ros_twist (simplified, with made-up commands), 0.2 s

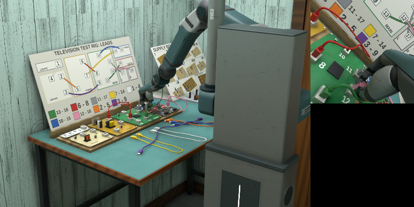R 187 671 56, 11 8 -99, 8 99 9, 1, tips 12 36 125, 17 59 127, 7 45 63. Base. Camera -1268 -562 698, 74 60 -31, 63 -78 0

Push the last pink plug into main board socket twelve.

twist: {linear: {x: 0.007, y: -0.003, z: -0.006}, angular: {x: 0.02, y: 0.06, z: -0.12}}
gripper: {position: 0.000}
thumb: {thumb_x: 0.000, thumb_y: 0.000, thumb_z: 0.000}
index: {index_x: 0.000, index_y: 0.000, index_z: 0.000}
middle: {middle_x: 0.000, middle_y: 0.000, middle_z: 0.000}
cmd_vel: {linear: {x: 0.000, y: 0.000}, angular: {z: 0.00}}
